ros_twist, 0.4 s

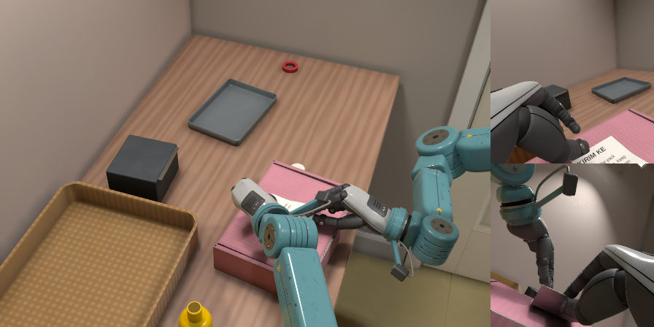R 588 34 99, 86 17 -49, 51 -16 84, 0, tips 16 39 123, 17 50 125, 6 45 63. L 685 54 106, 9 -61 -79, -95 19 -26, 4, tips 15 -33 125, 16 -60 125, 6 -44 75. Base. Camera 392 783 960, 29 -66 -69, -91 -42 1

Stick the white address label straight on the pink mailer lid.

right_twist: {linear: {x: 0.000, y: 0.000, z: 0.000}, angular: {x: 0.00, y: 0.00, z: 0.00}}
right_gripper: {position: 0.000}
right_thumb: {thumb_x: 0.000, thumb_y: 0.000, thumb_z: 0.000}
right_index: {index_x: 0.000, index_y: 0.000, index_z: 0.000}
right_middle: {middle_x: 0.000, middle_y: 0.000, middle_z: 0.000}
left_twist: {linear: {x: -0.004, y: -0.039, z: -0.016}, angular: {x: 0.00, y: 0.00, z: 0.00}}
left_gripper: {position: 0.005}
left_thumb: {thumb_x: 0.000, thumb_y: 0.000, thumb_z: 0.000}
left_index: {index_x: 0.000, index_y: 0.000, index_z: 0.000}
left_middle: {middle_x: 0.000, middle_y: 0.000, middle_z: 0.000}
cmd_vel: {linear: {x: 0.000, y: 0.000}, angular: {z: 0.000}}
